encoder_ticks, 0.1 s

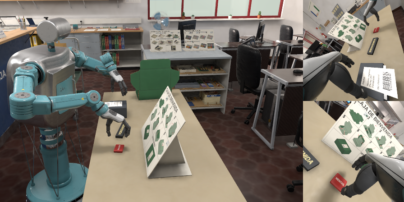R joints 91 65 -89 113 53 -56 51, 553 -283 92, 2 0 -100, 99 14 2, 69, tips 15 4 125, 21 87 125, 4 89 125. L joints 60 40 -44 136 51 -96 41, 437 124 153, 0 0 -100, -87 50 0, 86, tips 15 4 125, 21 -98 126, 4 -97 125. Torso joints 231. Base. Camera 892 -1307 715, -15 91 -39, 99 16 0
3080,2782,1031,3328,2655,1408,2625,69,15,4,125,21,87,125,4,89,125,2729,2504,1549,3601,2623,958,2513,86,15,4,125,21,-98,126,4,-97,125,231,0,0,2048

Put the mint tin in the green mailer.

3043,2772,1023,3315,2606,1429,2658,67,15,5,125,22,87,125,4,87,125,2729,2504,1548,3600,2623,958,2512,87,15,4,125,21,-98,126,4,-98,125,231,0,0,2048
